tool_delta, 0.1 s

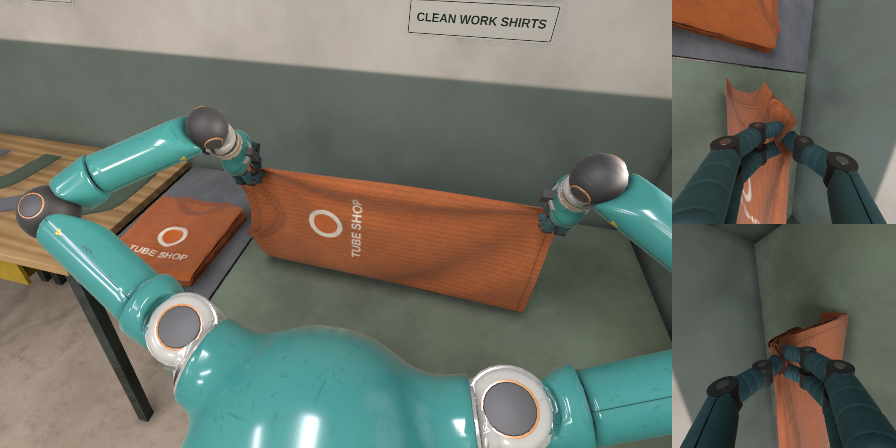R 415 489 681, 19 73 65, -21 68 -70, 0, tips 0 -9 145, 12 6 146, -12 5 146. L -179 489 853, 19 73 66, 19 -68 70, 0, tips 0 6 145, 12 -8 146, -12 -7 145. Base. Camera 787, 0 60 80, 100 0 0

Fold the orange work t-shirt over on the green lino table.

R500514500497500500500t500529480i500478487m500476486 L501486500503500500500t500469479i500525487m500523487
